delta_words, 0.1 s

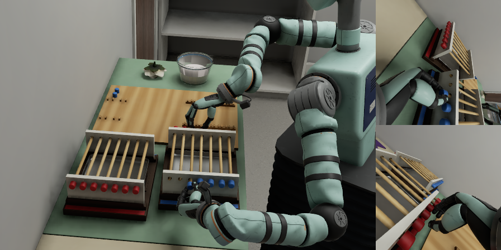R 63 801 1228, -23 96 -18, -97 -24 -3, 14, tips 13 26 105, 20 53 106, 6 53 105. L 41 803 956, 5 0 100, 74 -67 -3, 4, tips 14 -27 104, 13 -50 105, 5 -38 53. Base. Camera 890, 2 54 84, 100 -4 0

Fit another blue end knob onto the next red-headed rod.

R up 1 near 1 tipaway 0 open 1i500500500m500500500 L right 1 away 7 cw 1 close 4t501487496i502511496m500500500 B500500500
